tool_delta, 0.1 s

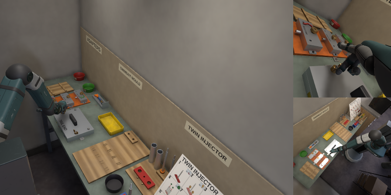R -432 1010 1201, 0 95 30, 21 -30 93, 0, tips 53 87 90, 16 51 126, 6 44 75. Base. Camera 1069, 7 57 82, 99 -12 0

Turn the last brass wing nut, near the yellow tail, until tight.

R502513491t477458489i496493497m500500501
